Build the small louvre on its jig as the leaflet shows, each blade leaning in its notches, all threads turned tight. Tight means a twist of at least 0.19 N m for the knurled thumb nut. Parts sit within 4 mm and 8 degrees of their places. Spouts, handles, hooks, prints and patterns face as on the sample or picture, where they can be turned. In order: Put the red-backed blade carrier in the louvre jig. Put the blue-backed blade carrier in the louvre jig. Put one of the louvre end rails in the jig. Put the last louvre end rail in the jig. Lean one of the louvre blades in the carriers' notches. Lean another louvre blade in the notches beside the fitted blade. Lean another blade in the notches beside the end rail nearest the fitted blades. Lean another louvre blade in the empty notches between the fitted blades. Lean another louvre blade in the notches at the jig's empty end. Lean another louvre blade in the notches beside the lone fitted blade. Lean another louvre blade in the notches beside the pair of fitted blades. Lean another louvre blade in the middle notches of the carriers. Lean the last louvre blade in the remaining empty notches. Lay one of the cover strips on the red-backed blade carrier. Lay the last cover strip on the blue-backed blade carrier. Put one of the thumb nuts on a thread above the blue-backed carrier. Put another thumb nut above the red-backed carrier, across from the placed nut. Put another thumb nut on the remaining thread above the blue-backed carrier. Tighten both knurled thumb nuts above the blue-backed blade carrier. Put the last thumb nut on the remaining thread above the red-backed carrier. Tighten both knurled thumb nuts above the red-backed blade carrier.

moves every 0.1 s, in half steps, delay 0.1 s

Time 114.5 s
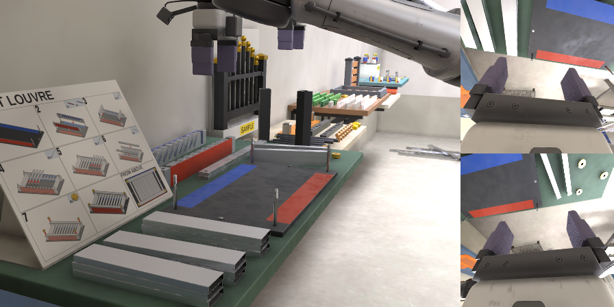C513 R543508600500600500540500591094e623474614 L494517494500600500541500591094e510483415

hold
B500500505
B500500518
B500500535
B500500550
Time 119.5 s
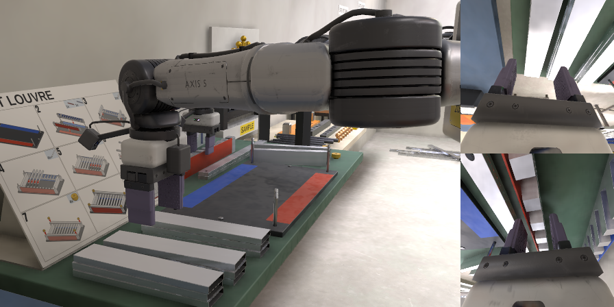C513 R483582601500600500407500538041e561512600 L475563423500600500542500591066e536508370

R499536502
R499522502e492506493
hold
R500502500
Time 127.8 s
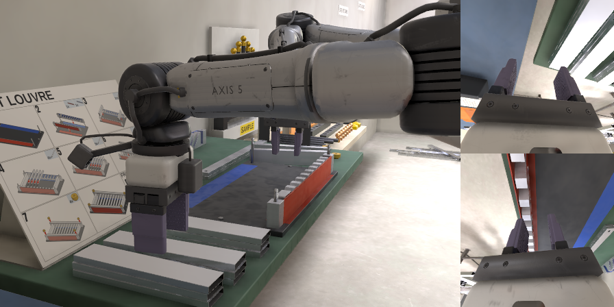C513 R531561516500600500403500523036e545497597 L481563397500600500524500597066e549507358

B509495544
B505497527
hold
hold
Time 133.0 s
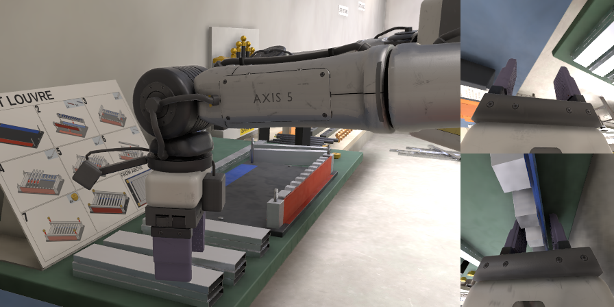C513 R460589629500600500406500533035e531521594 L488563384500600500513500599066e561507350

hold
hold
R499500502500500500486
hold
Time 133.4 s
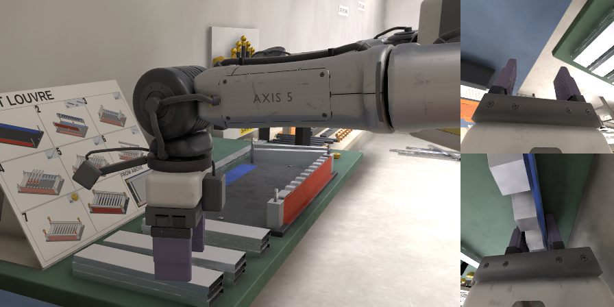C513 R460589629500600500406500533025e531521594 L488563384500600500513500599066e562507350

hold
hold
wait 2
R501484498
R505468496
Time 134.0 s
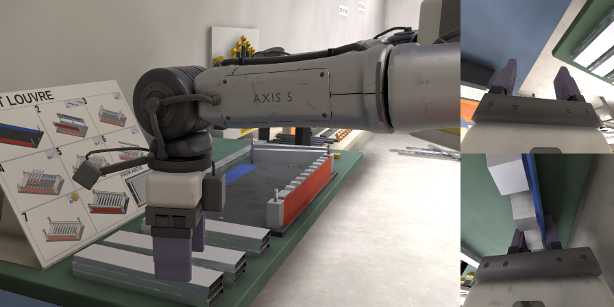C513 R460589629500600500406500533025e531522594 L488563384500600500513500599066e562507350

R519458488
R535458477498502499500e561446561
R546462470
R562468456
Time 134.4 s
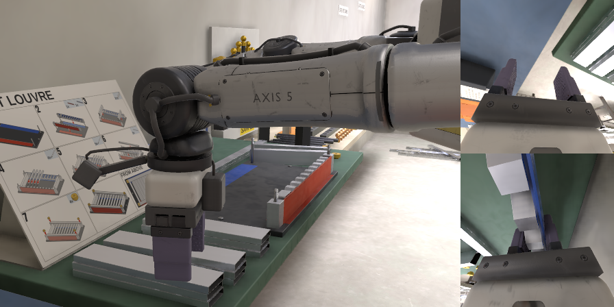C513 R466581626500600501406500534025e539513603 L488563384500600500513500599066e561507350

R579472443498502499500
R589472435
R587472429497502498500
R578470421
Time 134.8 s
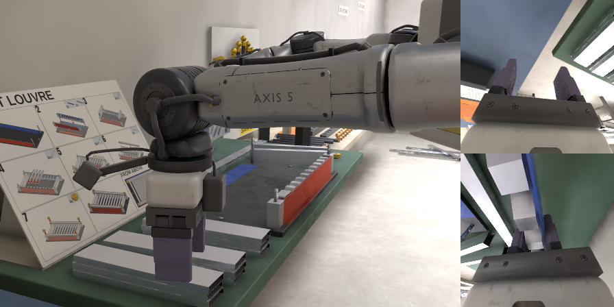C513 R482576614500600501406500535025e559509615 L488563384501600500513500599066e561507350

R566468414498502499500
R553468406498502499500
R541470398
R525470393498502496500
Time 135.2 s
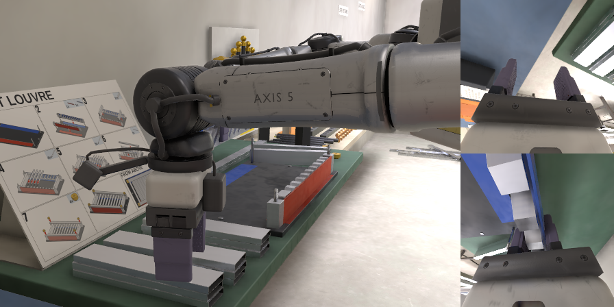C513 R496570595501600500407501537025e571511620 L488563384501600500513500599066e561507350

R511470390
R499470390
R493472388498502499500
R491478392
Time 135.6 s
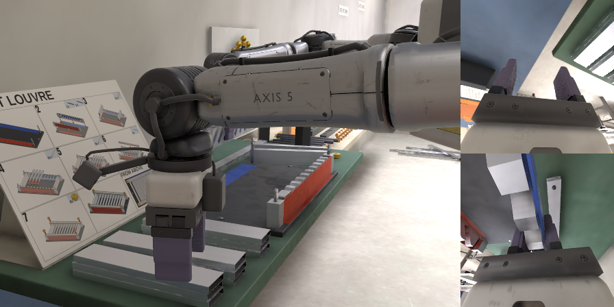C513 R498564572502600499408502538025e566509619 L488563384501600500513500599066e561507350

R492484397
R495500427
R497516463
R499518490
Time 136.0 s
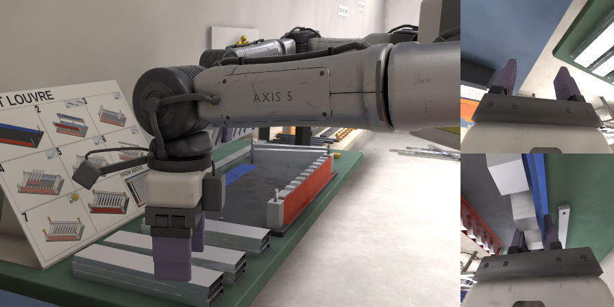C513 R497563554503600499408503539025e553507613 L488563383500600500513500599066e562507350

hold
Re496482495
Re496482495
Re496484495
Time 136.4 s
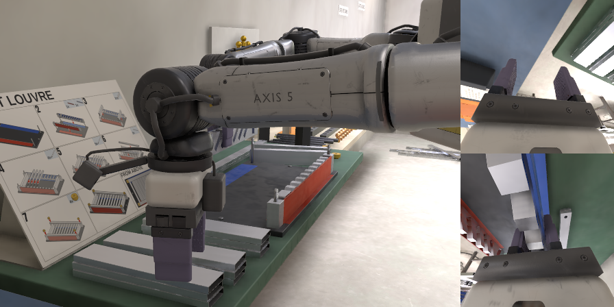C513 R497565553503600499408503539025e552507612 L488563384500600500513500599066e561507350

R500498500501500498500e498486496
hold
hold
R497498501500502500500
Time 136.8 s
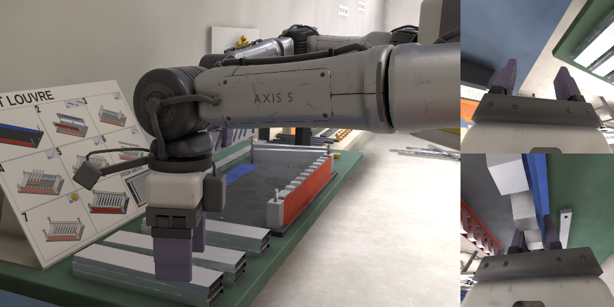C513 R497565553503600499408503539025e551505611 L488563384500600500513500599066e562507350

R497502501500504500500
R499510502
R500518500
R499528502
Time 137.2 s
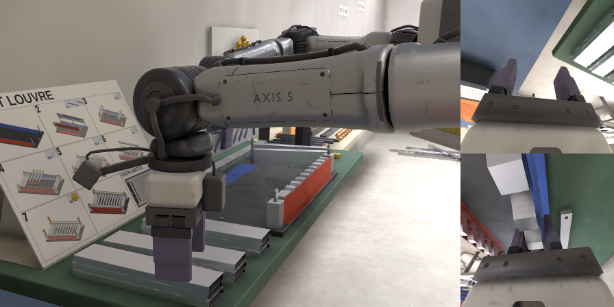C513 R496567553503600499409503541025e551506611 L488563384500600500513500599066e562507350

R497536501
R497532501
R499520502
R499508502
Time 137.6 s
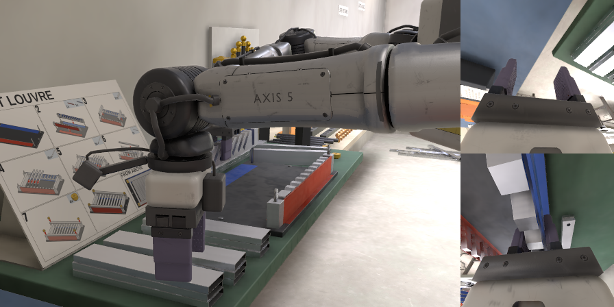C513 R496574553503600499409504541025e550507611 L488563383501600500513500599066e561507350

hold
hold
R500500500502500504500
R501508498
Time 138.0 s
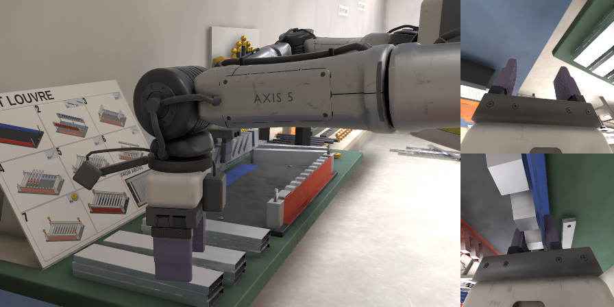C513 R496575553503600499409503541025e550508610 L488563384501600500513500599066e561507350

R501526498502500504500
R500542500
R500544500
R500536500
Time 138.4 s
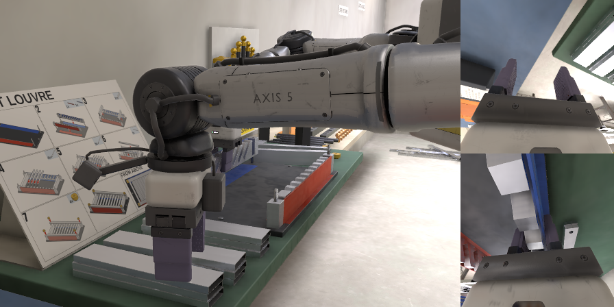C513 R497581553501600500409501541025e549509610 L488563384501600500513500599066e561507350

R500524500
R500516500500500500511
R500508500
hold
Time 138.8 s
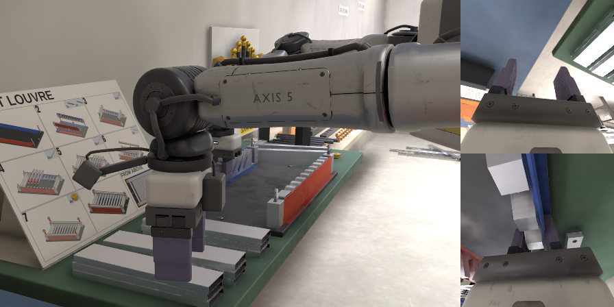C513 R496586553500600500409500541025e548511609 L488563384500600500513500599066e561507350

hold
hold
hold
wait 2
R500486500
